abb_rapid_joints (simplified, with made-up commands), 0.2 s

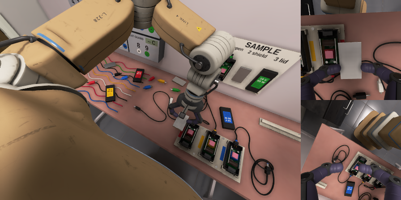R joints 135 36 -112 132 -70 30 55, 290 -236 206, 0 0 -100, -64 77 0, 27, tips 0 -22 130, 0 21 130. L joints 105 8 -113 102 -65 16 104, 330 104 65, -10 -1 -99, -19 98 1, 36, tips 0 27 130, 0 -26 130. Torso joints 602. Base. Head 42 54. Camera 71 48 525, 43 39 -81, 67 -74 0
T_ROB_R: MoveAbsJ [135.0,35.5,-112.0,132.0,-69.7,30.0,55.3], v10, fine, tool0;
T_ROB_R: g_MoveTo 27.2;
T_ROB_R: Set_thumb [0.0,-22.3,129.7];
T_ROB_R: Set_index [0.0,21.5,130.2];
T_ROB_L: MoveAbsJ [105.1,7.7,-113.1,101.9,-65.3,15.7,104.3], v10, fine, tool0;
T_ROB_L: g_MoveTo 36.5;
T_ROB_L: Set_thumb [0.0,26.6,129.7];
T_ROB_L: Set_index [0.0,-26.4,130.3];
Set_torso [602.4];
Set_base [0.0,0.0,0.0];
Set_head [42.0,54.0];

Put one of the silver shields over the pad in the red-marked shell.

T_ROB_R: MoveAbsJ [135.0,35.6,-112.0,132.0,-69.7,30.0,55.3], v10, fine, tool0;
T_ROB_R: g_MoveTo 26.8;
T_ROB_R: Set_index [0.0,21.0,130.2];
T_ROB_L: MoveAbsJ [102.5,-0.8,-112.3,93.4,-65.6,16.5,105.5], v300, fine, tool0;
T_ROB_L: g_MoveTo 21.8;
T_ROB_L: Set_thumb [0.0,22.8,128.0];
T_ROB_L: Set_index [0.0,-20.3,128.1];
Set_base [-0.2,-0.1,0.0];
